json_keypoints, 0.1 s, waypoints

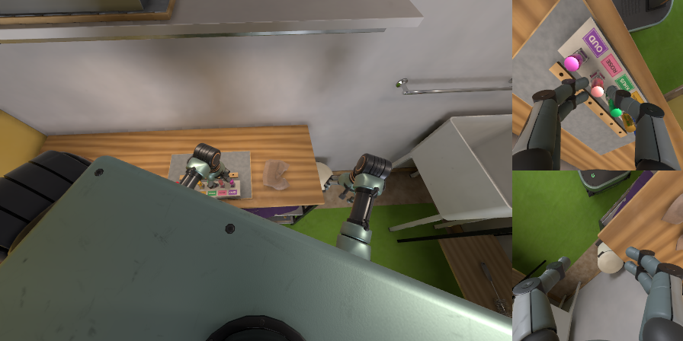R 453 -206 163, 0 0 -100, 32 95 0, 80, tips 0 -49 146, 12 48 146, -12 48 146. L 334 293 104, 0 0 -100, -96 28 0, 25, tips 0 22 145, 12 -20 147, -12 -21 146. Base. Head 22 64. Camera 108 23 865, 40 16 -90, 37 -93 0
{"right": {"points": [453.0, -206.9, 282.9, 437.1, -253.9, 162.7, 468.9, -159.0, 163.0], "thumb": [0.0, -49.0, 145.6], "index": [11.5, 48.0, 146.4], "middle": [-11.5, 48.3, 146.4]}, "left": {"points": [333.5, 293.3, 224.1, 312.2, 299.4, 104.0, 355.7, 286.7, 104.2], "thumb": [0.0, 21.9, 145.1], "index": [11.5, -20.5, 146.8], "middle": [-11.5, -20.6, 146.4]}, "base": [0.0, 0.0, 0.000], "head": [0.382, 1.124]}

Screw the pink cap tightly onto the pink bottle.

{"right": {"points": [453.5, -207.1, 282.8, 436.7, -253.8, 162.6, 469.6, -159.1, 163.0], "thumb": [0.0, -48.8, 145.5], "index": [11.5, 48.1, 146.3], "middle": [-11.5, 48.5, 146.2]}, "left": {"points": [333.4, 293.4, 224.1, 315.8, 298.5, 104.0, 351.9, 287.9, 104.2], "thumb": [0.0, 18.4, 145.1], "index": [11.5, -15.1, 145.9], "middle": [-11.5, -17.0, 146.4]}, "base": [0.1, -0.1, -0.001], "head": [0.381, 1.124]}
